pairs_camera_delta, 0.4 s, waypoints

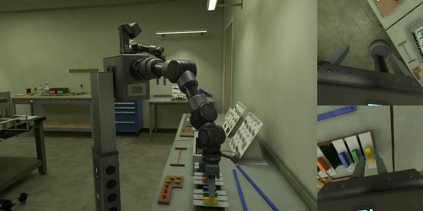R 194 315 893, 3 99 14, -16 14 -98, 28. L 22 -191 2134, 2 99 15, 49 12 -86, 110. Base. Camera 605, -2 -99 -15

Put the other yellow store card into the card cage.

R: position x=-1 y=+32 z=+8 rotation rx=+0.4 ry=-0.1 rz=+0.4 | L: position x=+1 y=+0 z=+0 rotation rx=+0.0 ry=+0.0 rz=+0.1
